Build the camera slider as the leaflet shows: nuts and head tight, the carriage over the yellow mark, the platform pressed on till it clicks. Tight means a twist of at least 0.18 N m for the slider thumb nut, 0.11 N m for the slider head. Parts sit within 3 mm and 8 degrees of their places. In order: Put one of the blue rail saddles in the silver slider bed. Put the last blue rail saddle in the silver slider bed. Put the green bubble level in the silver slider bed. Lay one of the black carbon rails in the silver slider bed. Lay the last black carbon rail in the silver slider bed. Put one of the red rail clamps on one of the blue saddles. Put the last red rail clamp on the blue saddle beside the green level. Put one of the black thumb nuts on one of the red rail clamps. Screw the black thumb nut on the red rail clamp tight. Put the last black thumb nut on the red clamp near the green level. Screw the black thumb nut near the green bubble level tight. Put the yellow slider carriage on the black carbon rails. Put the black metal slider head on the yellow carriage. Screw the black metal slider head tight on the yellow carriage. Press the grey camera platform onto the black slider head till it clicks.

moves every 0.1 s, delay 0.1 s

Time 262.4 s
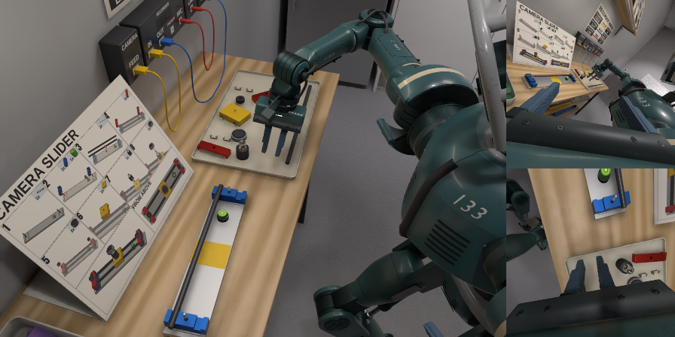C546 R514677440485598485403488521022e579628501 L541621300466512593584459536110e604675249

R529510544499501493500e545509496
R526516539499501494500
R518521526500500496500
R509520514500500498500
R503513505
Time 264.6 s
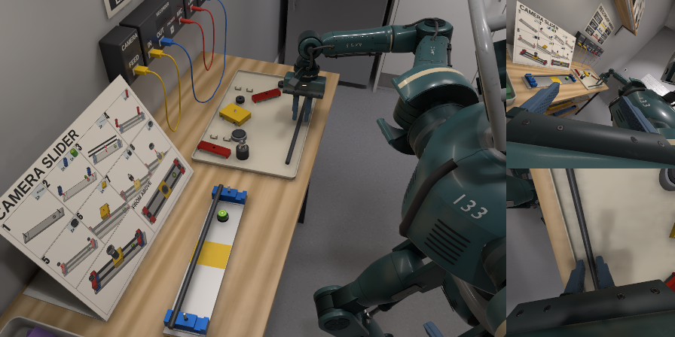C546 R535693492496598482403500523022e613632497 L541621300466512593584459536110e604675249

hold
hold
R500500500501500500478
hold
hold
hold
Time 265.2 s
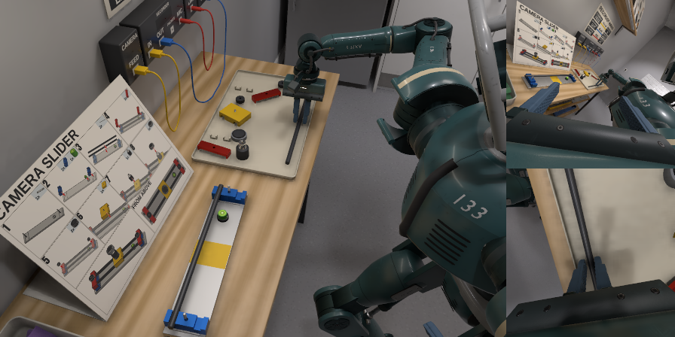C546 R535695492496599484403500523012e612632497 L541621300466512593584459536110e604675249

hold
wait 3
R500487500e502503499
R499474499e502504499
R496467494
R494467487500500501500
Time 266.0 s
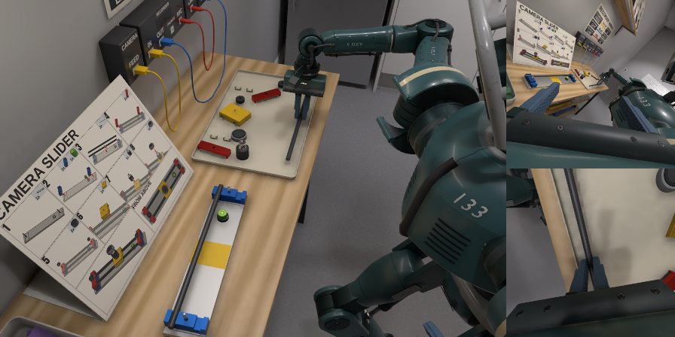C546 R535692492496599484403500523011e613632497 L541621300466512593584458536110e604675249

R488472475500500502500
R483480463500500504500
R479490454501499505500e484500506
R478496449501499505500e479502507
R476499446501499505500e469500508
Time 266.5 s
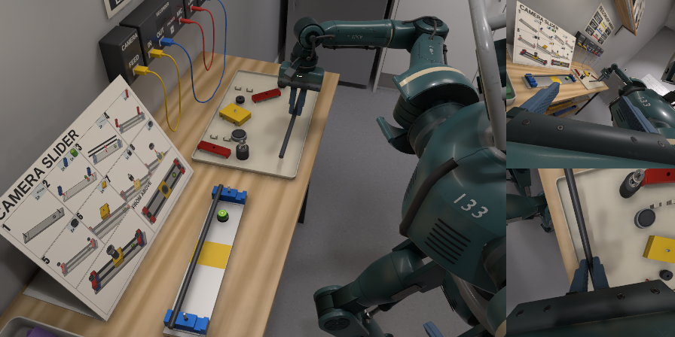C546 R529678478491598485403495522011e608631498 L541621300466512593584459536110e604675249

R475498447501500506500e466496508
R477500447501499506500e460496506
R477499447501499506500
R476500447501499506500
R476500447500499506500
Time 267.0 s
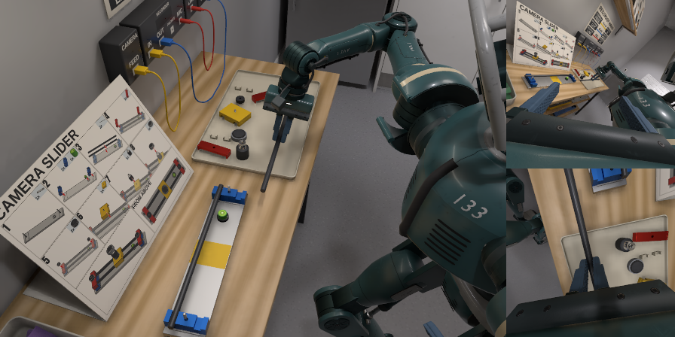C546 R518678450482598487403485521011e588630502 L541621300466512593584459536110e604675249

R476499446500499506500
R477499447501500506500
R477499446501500506500
R477499446501499506500
R477499447501499505500e439495467
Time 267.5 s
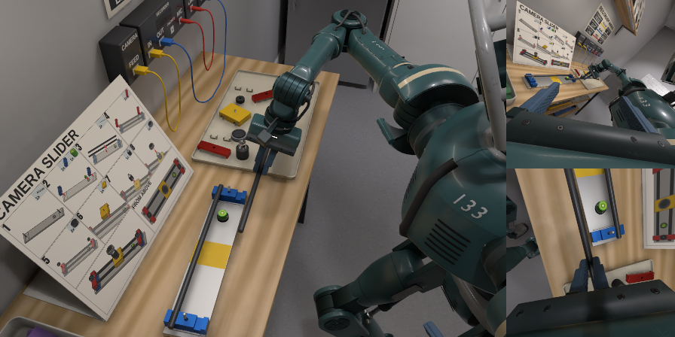C546 R508678425473596489405476520011e556627495 L541621300466512593584459536110e604675249

R477500447501499506500e443493461
R477499447500499506500
R477499447500499506500
R477500448501499506500
R479502452501499505500
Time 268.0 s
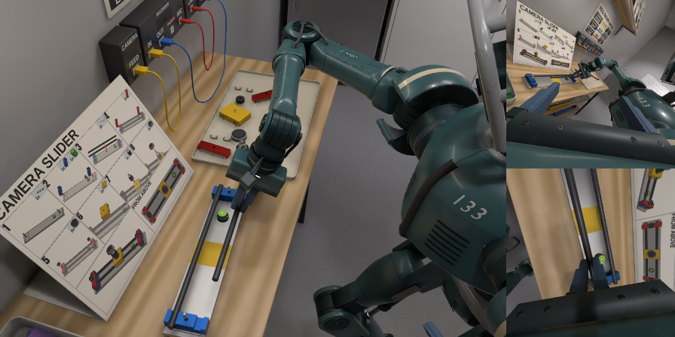C546 R495678394464593490408466518011e527624474 L541621300466512593584459536110e604675249

R484505463501500504500
R489506476500500503500
R494505488
hold
R500500500
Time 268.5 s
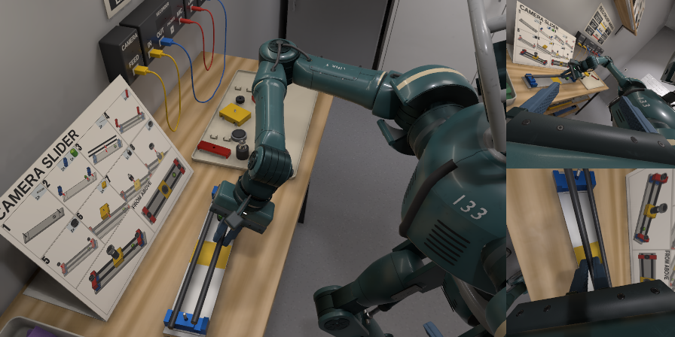C546 R488680377458590491410460517011e516626457 L541621300466512593584459536110e604675249

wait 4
R500501500
R500503501
R500505501
R500506502
R500506501
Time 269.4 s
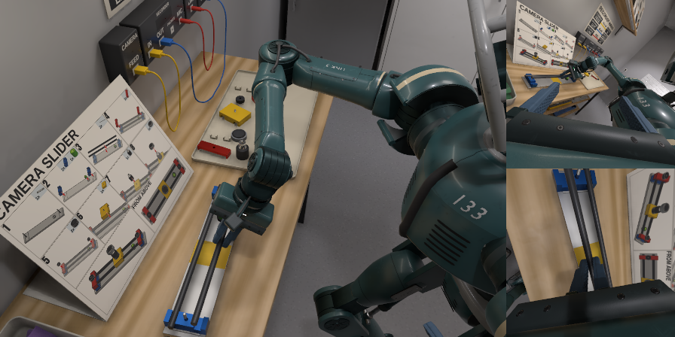C546 R488681377458590491410460517011e516626458 L541621300466512593584459536110e604675249

R500506501
R500505500
R500505500e500500501
R500505500500499501500e500499500
R500505500
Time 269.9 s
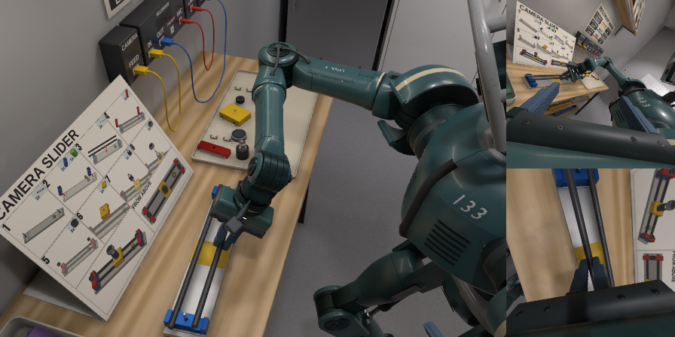C546 R488684377458590490410460517011e516628458 L541621300466512593584459536110e604675249

R500505500500500500500
R500505500
R500505500
R500505500
R500505500
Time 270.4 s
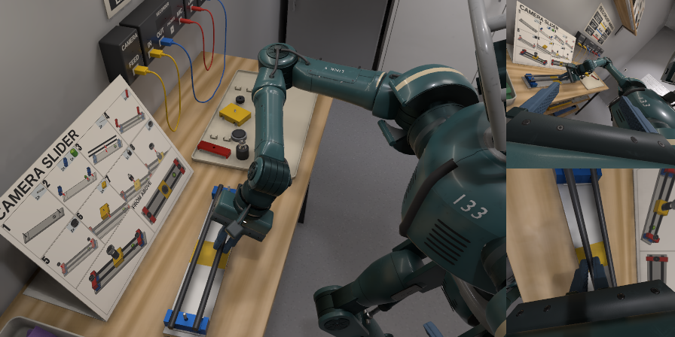C546 R488687377458590490410460517011e516628458 L541621300466512593584459536110e604675249

R500505500
R500505500
R500504500
R500504500
R500505500
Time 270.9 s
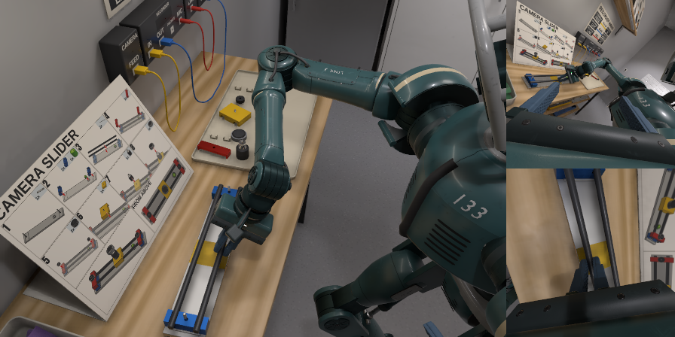C546 R488689377458590490410460517011e516630458 L541621300466512593584459536110e604675249

R500506500
R500500500500500500500
hold
hold
hold
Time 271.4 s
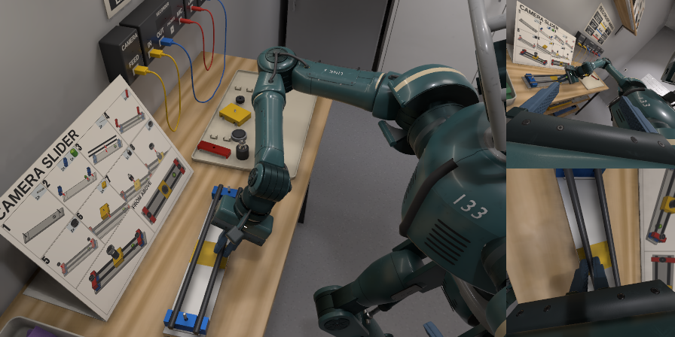C546 R488690377458590491410460517011e516630457 L541621300466512593584459536110e604675249

hold
hold
R500500500500500500514
R500500500500500500513
hold
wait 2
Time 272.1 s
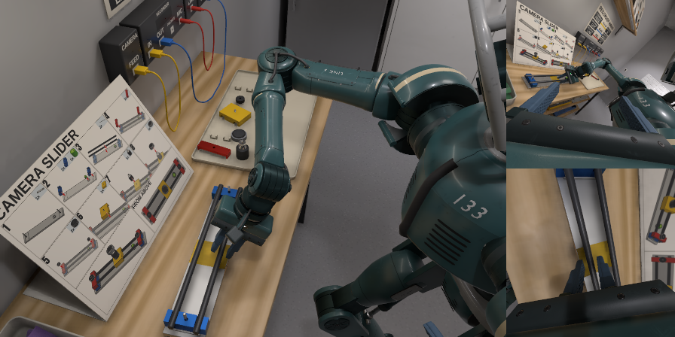C546 R488690377458590491410460517024e516630457 L541621300466512593584459536110e604675249

hold
R500488500
R500475502499501500516
R499469509498505499500
R498472517497510498500
R497481524496515497500
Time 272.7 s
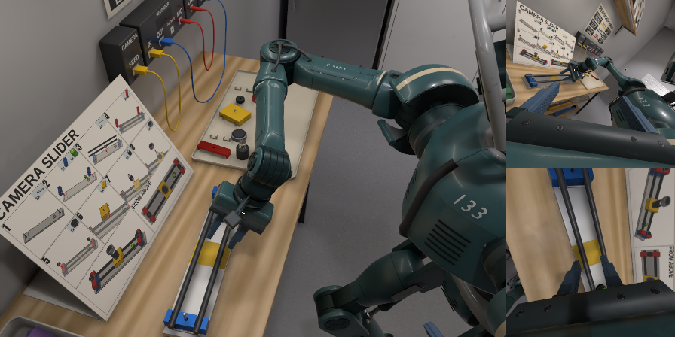C546 R488681380458590491411461522040e517627459 L541621300466512593584459536110e604675249

R497491528495517497500
R497497530495518497500
R497500530495518498500
R497501529495518498500
R497501530495518498500
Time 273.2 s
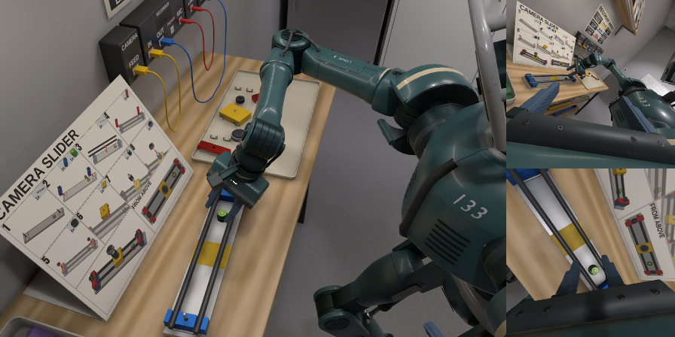C546 R486677394460592496420468551040e523626470 L541621300466512593584459536110e604675249

R497500530495518499500e516500518
R497500530494518499500e518498519
R496500529494518500500
R496500530494518500500
R496500530495518501500
